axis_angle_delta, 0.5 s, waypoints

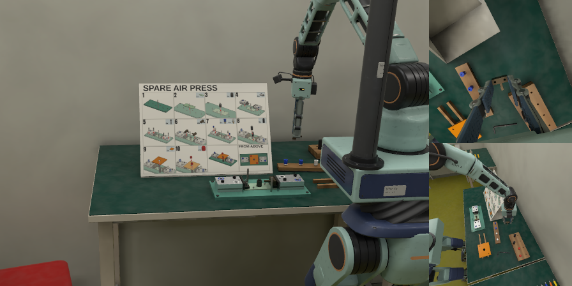R 559 81 109, 2 1 -100, 97 -25 2, 35. Base. Camera -1107 630 649, 93 -15 -33, -15 -99 3

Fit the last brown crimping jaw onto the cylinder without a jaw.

position: -15.4 7.1 -0.1; rotation: -0.15 0.30 0.94 3.2; gripper: 0.0
base: 0.0 0.0 0.0
